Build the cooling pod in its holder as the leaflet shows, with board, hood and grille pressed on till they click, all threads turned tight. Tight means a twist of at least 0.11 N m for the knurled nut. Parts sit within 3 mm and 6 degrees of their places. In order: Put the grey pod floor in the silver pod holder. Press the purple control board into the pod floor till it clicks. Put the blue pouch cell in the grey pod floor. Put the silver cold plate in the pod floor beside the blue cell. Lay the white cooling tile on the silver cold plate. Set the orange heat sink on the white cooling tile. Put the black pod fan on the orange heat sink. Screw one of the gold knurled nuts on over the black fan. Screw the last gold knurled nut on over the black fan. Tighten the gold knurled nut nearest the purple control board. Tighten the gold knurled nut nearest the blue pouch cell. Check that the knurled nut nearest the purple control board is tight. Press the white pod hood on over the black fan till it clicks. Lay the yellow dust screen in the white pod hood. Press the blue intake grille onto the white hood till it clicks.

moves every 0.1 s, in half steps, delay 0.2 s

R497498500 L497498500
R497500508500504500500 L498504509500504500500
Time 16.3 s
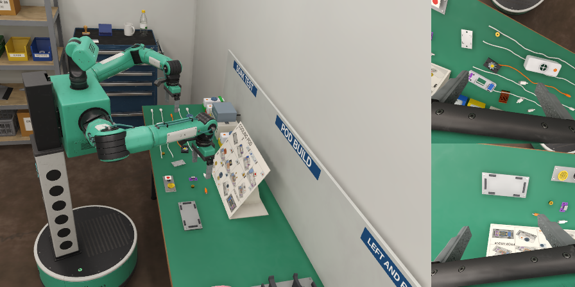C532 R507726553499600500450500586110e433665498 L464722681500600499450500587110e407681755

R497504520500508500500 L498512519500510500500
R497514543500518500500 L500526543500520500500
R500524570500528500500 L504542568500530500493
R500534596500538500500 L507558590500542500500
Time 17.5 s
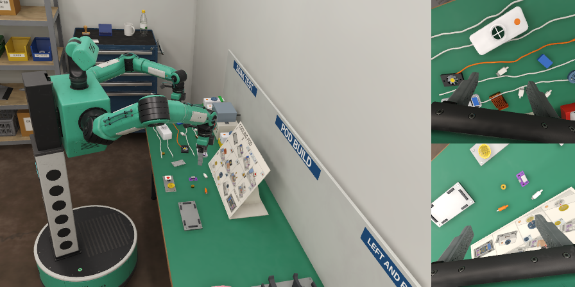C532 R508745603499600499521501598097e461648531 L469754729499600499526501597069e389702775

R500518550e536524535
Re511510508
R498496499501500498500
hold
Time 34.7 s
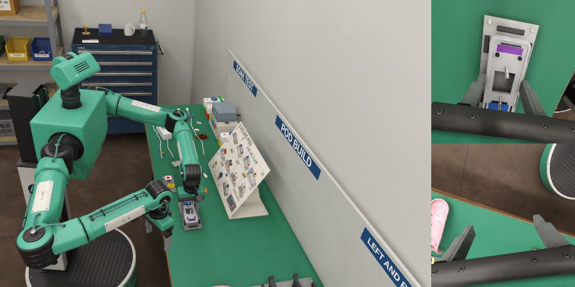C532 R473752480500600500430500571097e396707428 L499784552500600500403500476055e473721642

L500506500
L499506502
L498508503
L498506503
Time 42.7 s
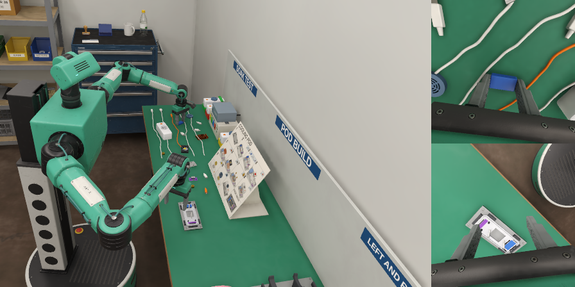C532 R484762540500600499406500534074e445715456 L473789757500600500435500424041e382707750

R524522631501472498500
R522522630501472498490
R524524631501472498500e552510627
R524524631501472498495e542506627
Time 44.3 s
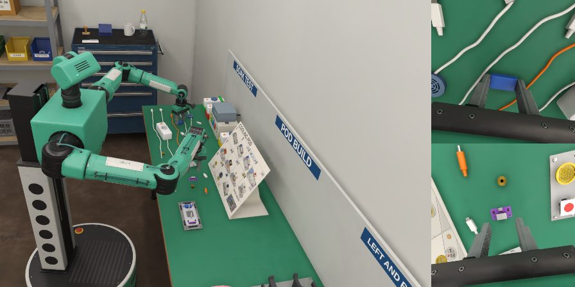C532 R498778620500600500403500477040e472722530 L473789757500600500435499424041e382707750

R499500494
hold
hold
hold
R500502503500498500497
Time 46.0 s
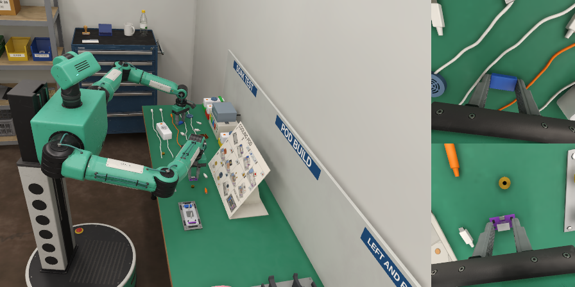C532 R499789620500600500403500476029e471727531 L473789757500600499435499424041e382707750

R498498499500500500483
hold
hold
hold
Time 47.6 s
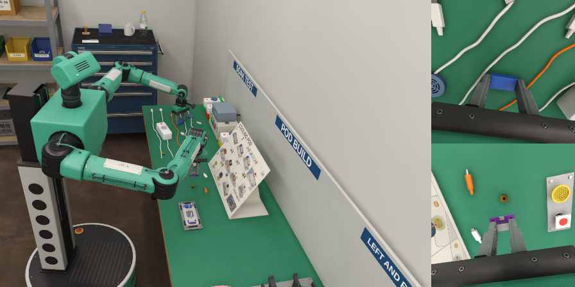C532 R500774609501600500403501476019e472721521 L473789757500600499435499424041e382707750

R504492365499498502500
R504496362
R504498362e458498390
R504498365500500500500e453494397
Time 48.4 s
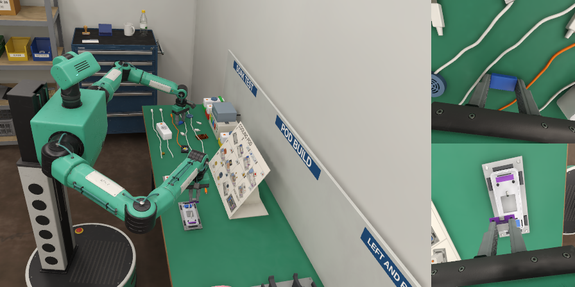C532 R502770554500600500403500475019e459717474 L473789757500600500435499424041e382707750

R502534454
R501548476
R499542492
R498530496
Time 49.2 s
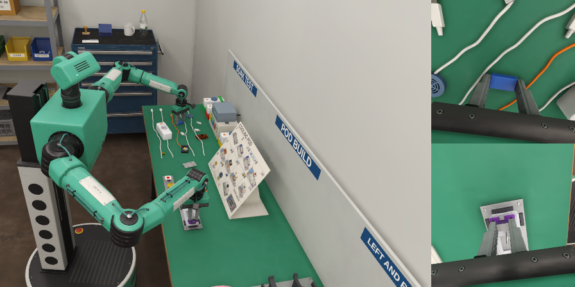C532 R503781539500600500403500475019e450721462 L473789757500600499435499424041e382707750

R496502502
R495506506
R493506510
R494504508
R496502505
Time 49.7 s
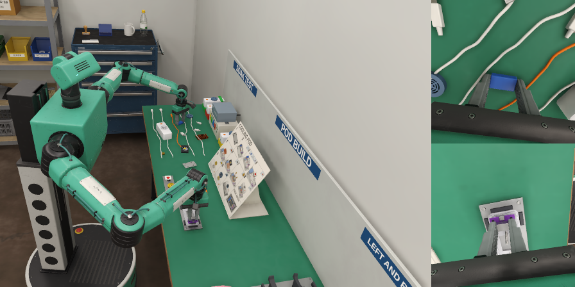C532 R503782540500600500403500475019e450722463 L473789757500600499435499424041e383707750

hold
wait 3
R498500496
R498502496
R497502498
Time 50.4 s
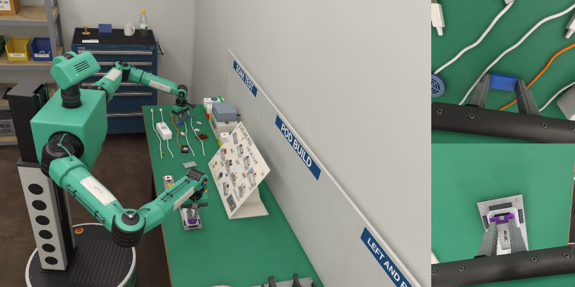C532 R502782541500600500403500475019e451722463 L473789757500600499435499424041e383707750

R498502499
R498504499
R498506499
R498506499
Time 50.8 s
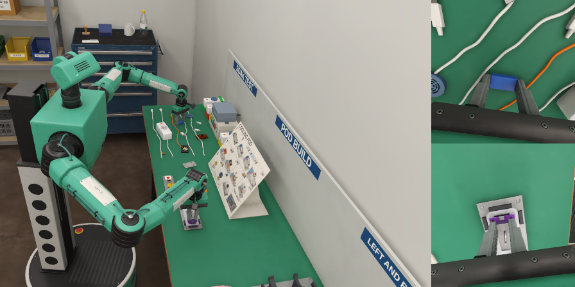C532 R502783541500600500403500475019e450722463 L473789757500600499435499424041e383707750

R498506499
R498506499
R498508499
hold
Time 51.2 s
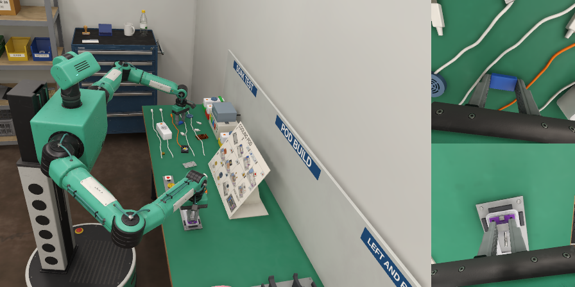C532 R502784541500600500403500475019e450723463 L473789757500600499435499424041e383707750

R498500499
hold
hold
hold
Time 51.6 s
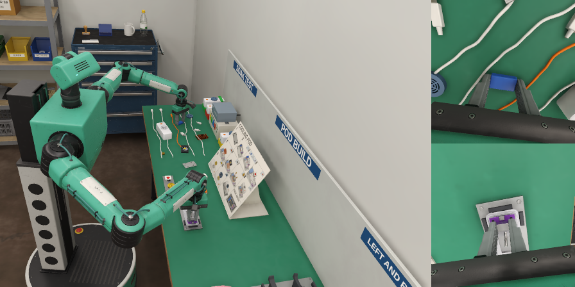C532 R502784541500600500403500475019e450723463 L473789757499600500435499424041e383707750

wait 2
R498504499
R498508499
R498512499
R500514497
R500518497
R500522497
R500526497
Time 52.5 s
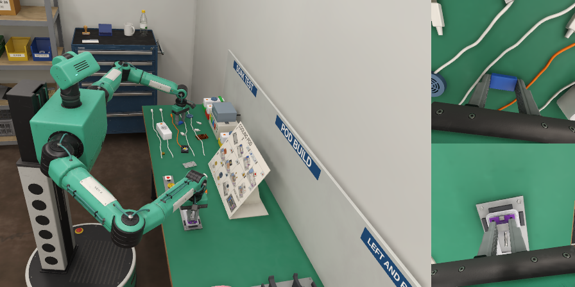C532 R502784541500600500403500475019e450723464 L473789757500600499435499424041e383707750

R500530497
hold
hold
hold
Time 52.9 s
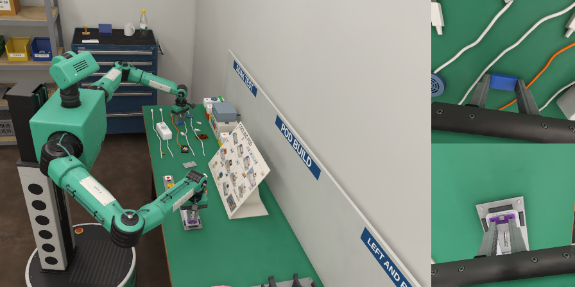C532 R502785541500600500403500475019e450724464 L472789757500600499435500424041e383707750

R498518499
R498508499
R498502499
R498498499
R498494499
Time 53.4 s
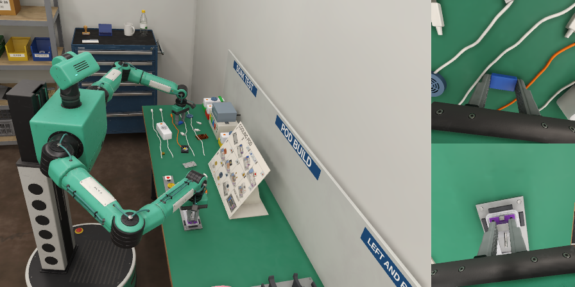C532 R502785541500600500403500475019e450724464 L473789757499600500435499424041e383707750

R498492499
hold
hold
R498502499
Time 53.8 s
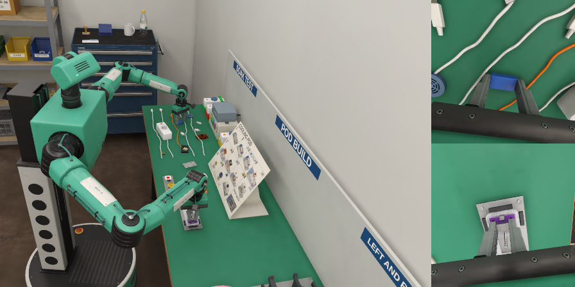C532 R502784541500600500403500475019e450723463 L473789757500600499435499424041e383707750

R498504499
R498504499
hold
hold
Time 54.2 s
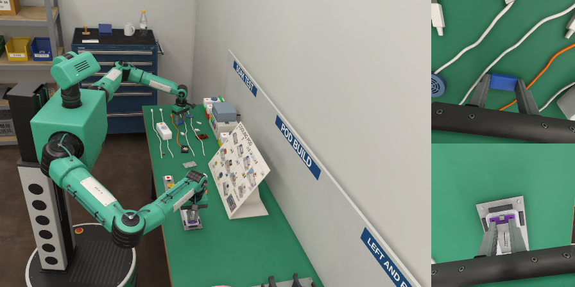C532 R502784541500600500403500475019e450724463 L473789757500600500435499424041e383707750

R500500497500500500514
hold
hold
hold
R497496498 L500494497
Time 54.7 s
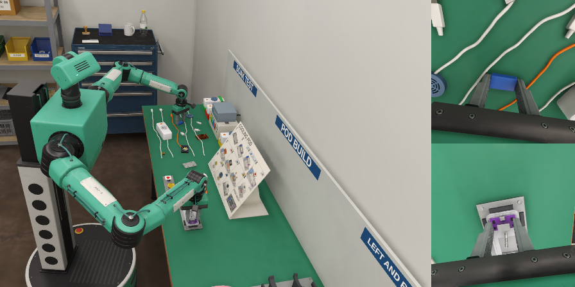C532 R503785541500600500403500475033e450724463 L473789757500600500435499424041e383707750

R497488498 L499480494
R498474499 L500462487
R496448499 L502440464500504500500
R490428497 L506432436500506500500
R470426490 L510448404500508500500
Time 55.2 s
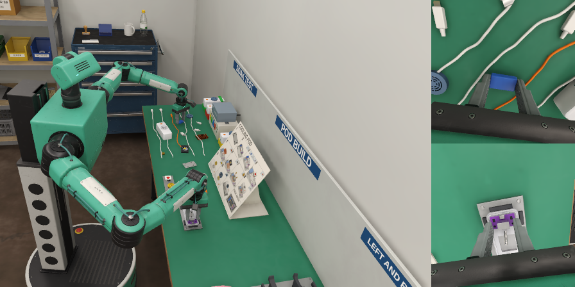C532 R502782541500600500403500475033e450723463 L473785756500600499435499424041e382707750

R446436484500500500505e480466470 L514474380500510500500
R418458475 L516492364500512500500
R396478469500500500507 L515496358500514500500
R377494464 L515498358500514500500
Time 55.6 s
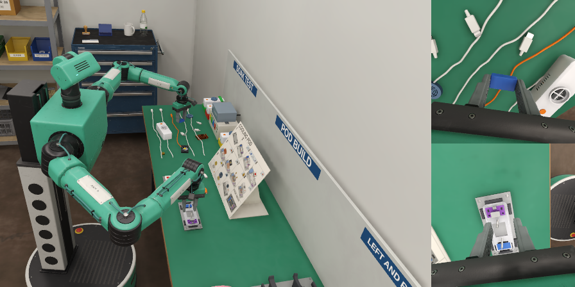C532 R496768539500600500403500475038e448716459 L475775737500600500431500428041e383707750

R371498462500500500505 L515498358498512499500e570512488
R383500466 L515498358498512499500e583510480
R402500473 L516496359500514500500
R429502481 L516498356499514502500
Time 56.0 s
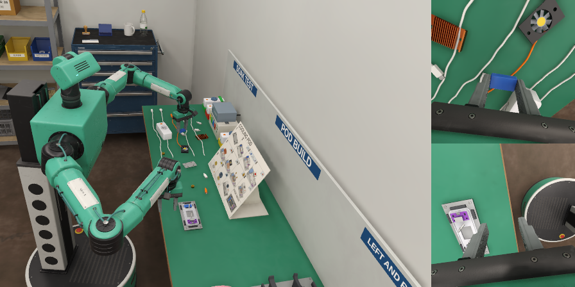C532 R472765532501600500403501475050e435715447 L479775707500600500424500435041e395709748

R457502487 L516498359497512500500
R479500494 L516498359498512499500
L518498358500514500500
L516498359500514500500e609516429
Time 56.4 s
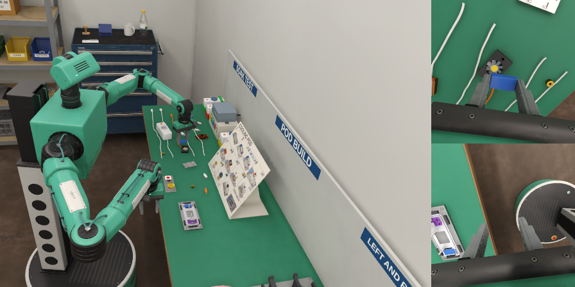C532 R457765528501600500403501475050e426715440 L482775678499600500418499442041e414713742

L516498359498512499500e607512418
L516498356498512499500e605514409
L515498361498512499500e597514403
R497498500 L516498359498514499500e591512393
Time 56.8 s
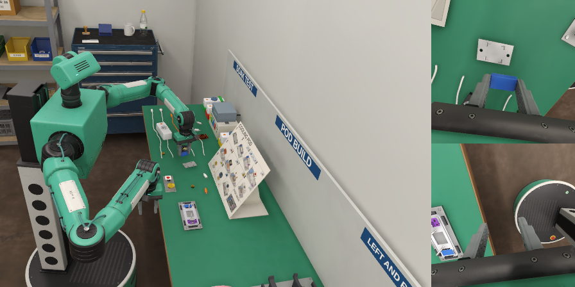C532 R457765528501600500403500475050e425714440 L486775647499600500413499451041e438716727

L515498361498514499500e582508389
L516498359500514500500e576510377
L517496362501512498500e566508374
L517498362500512497500e555506371
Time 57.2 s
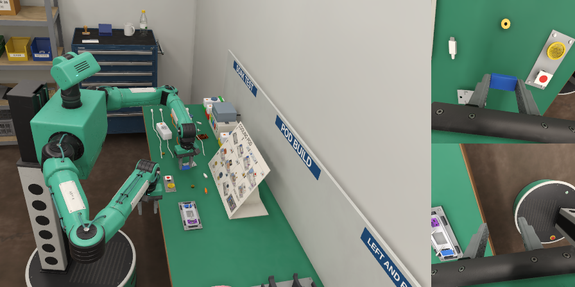C532 R456765528500600500403500475050e425714440 L490775617499600500409499459041e457719705

L516498359498512499500e546504367
L516498366498512499500
L515496378498512499500
L511498403498510499500
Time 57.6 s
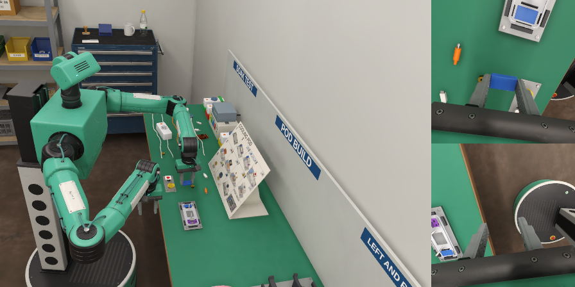C532 R456766527500600500403500475050e425714440 L494774587499600501405499468041e470720677

L507500435498506499500
L505506466
L501512488
L498526499
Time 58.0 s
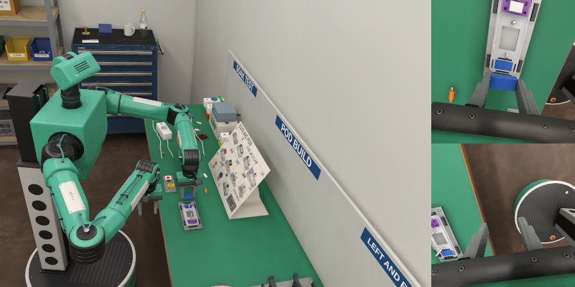C532 R456766527500600500403500475050e425714440 L496774565499600501403499475041e473719656

L499534502
L498524503
L499508502
hold
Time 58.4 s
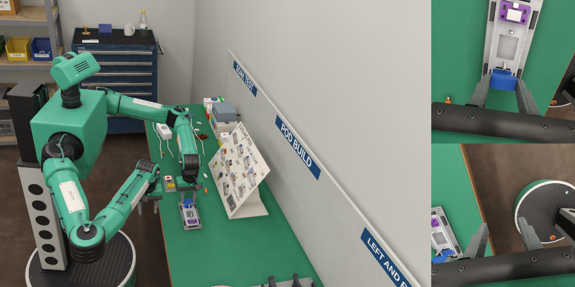C532 R456765527500600500403500475050e425714440 L497780563499600500403499475041e473722654

hold
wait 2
L498498503
R499498504 L498498506
R498498506
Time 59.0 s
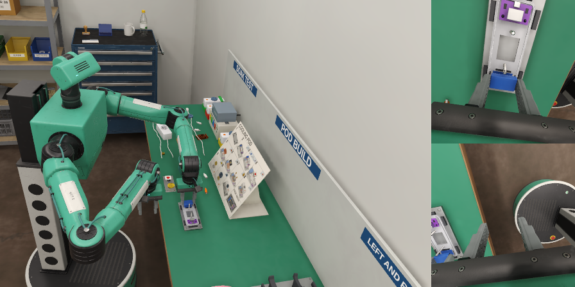C532 R456766527500600500403500475050e425714440 L497781563500600500403500475041e473723654

L498498503
hold
hold
L499498502
L500500503
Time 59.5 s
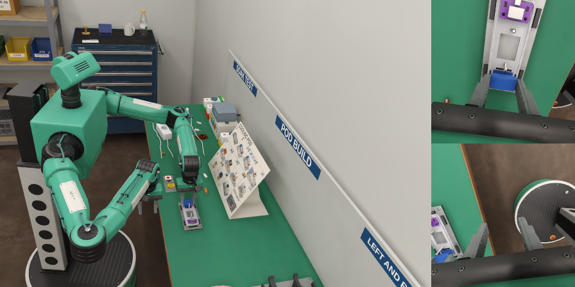C532 R456766528500600500403500475050e426714440 L497781564500600500403500475041e473723655

L500502503
L499502502
L499504502
L499504502
L499506502
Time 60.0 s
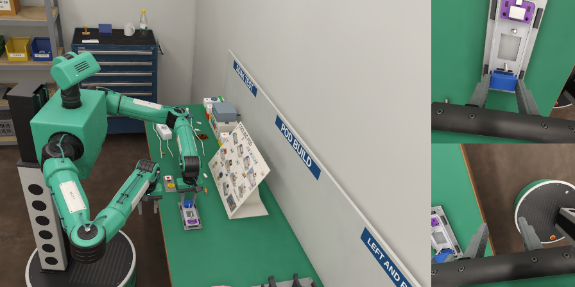C532 R456766528500600500403500475050e426714440 L497782564500600500403500475041e473723654

L497506500
L496506502
L498506503
L499506502
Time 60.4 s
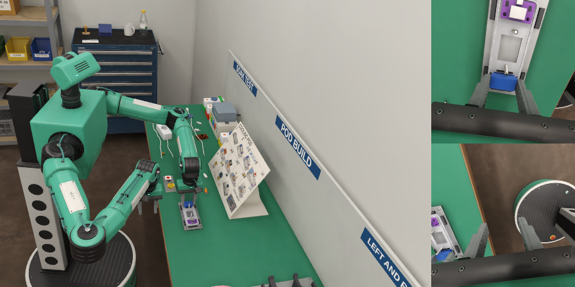C532 R456766528500600500403500475050e426714440 L497783564500600500403500475041e473724654

L499506502
L499506502
L499506502
L499506502
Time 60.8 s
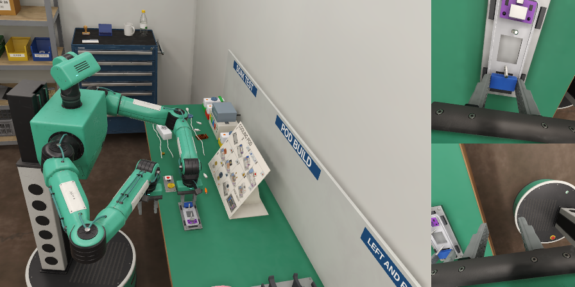C532 R456766528500600500403500475050e426714440 L497785564500600500403500475041e472725654

hold
hold
L498506503
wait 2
L498502503500502500500
L498498503500502500514
L499496502
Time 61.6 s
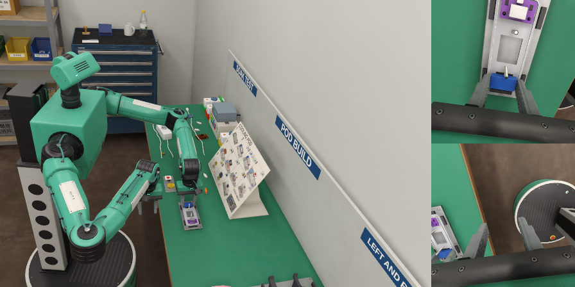C532 R456766528500600500403500475050e426715440 L497785563500600500403500475041e472725654

hold
hold
L496494505500498500500
L496474515500492500500
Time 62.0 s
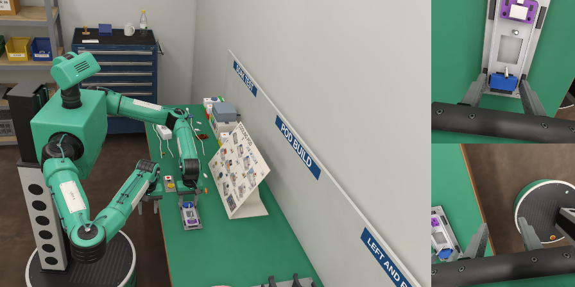C532 R456766528500600500403500475050e426714440 L497785564500600500403500476055e472725654

L497456530500482500500
L498456556498464499500
L496468585498448499500
L495484612500432500500
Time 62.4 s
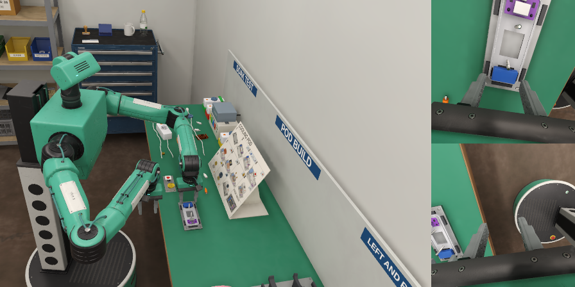C532 R456766528500600500403500475050e426714440 L497780566500600500405500470055e473723657

L494494626502420501503
L494500634502416501500
L491500634500414500500
L491500634500414500500
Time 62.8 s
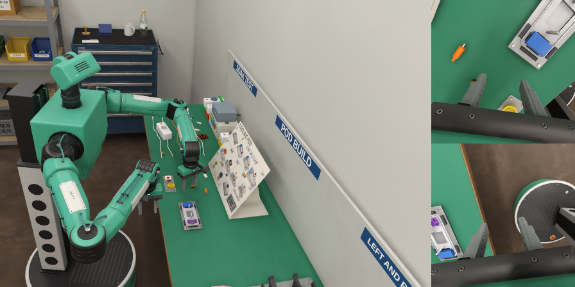C532 R456765528500600500403500475050e426714440 L496776588500600500429500429058e469722678

L493498638500412500503
L493500638502414501500
L493500628502418501500
L494500616502426501500
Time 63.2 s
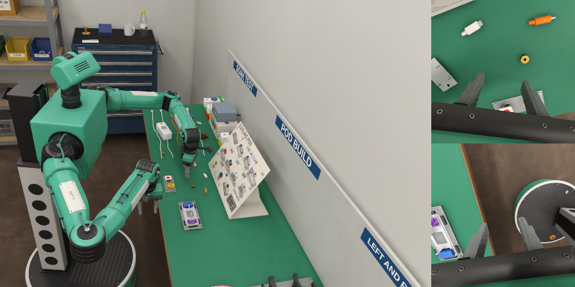C532 R456765528500600500403500475050e426714440 L495776617500600499485499401061e457723703

L495500596500438500500
L495502566500458500500
L497508540500474500500
L499506517502488501500
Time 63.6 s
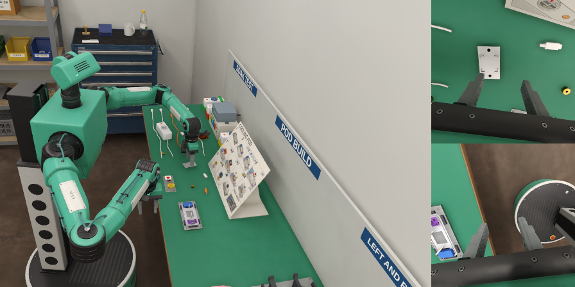C532 R456765528500600500403500475050e426714440 L494777641500600499538499408061e444723720

hold
L498498499
hold
hold
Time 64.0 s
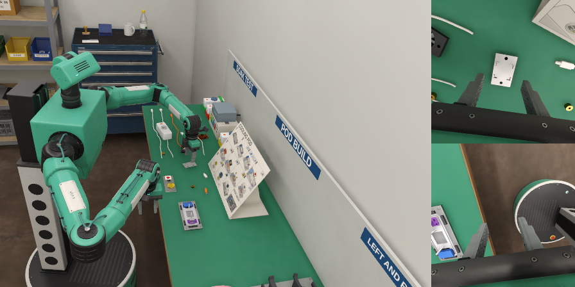C532 R456765528500600500403500475050e426714440 L494778647499600500549500413061e440723723

hold
hold
hold
L498498499
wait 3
L499504502e503494500
L500512503498502499496
L500522503
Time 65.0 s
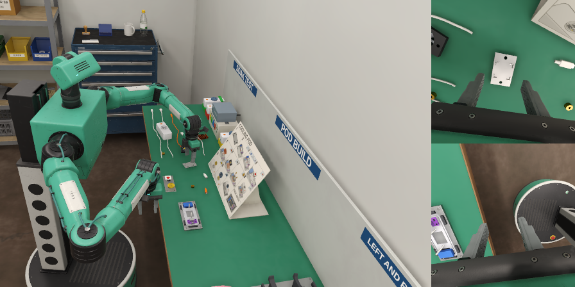C532 R456765528500600500403500475050e426714440 L494778646499600500549500413061e440723723

L500530500500500500497
L498536499
L497536500
L499528502
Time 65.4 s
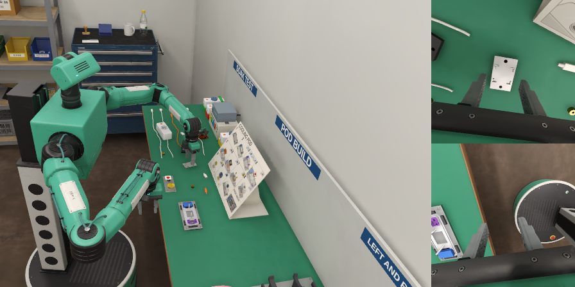C532 R456765528500600500403500475050e426715440 L495783647500600499549500413054e440724723

L499516502
hold
L497500500501500498497
L498498499501500498481
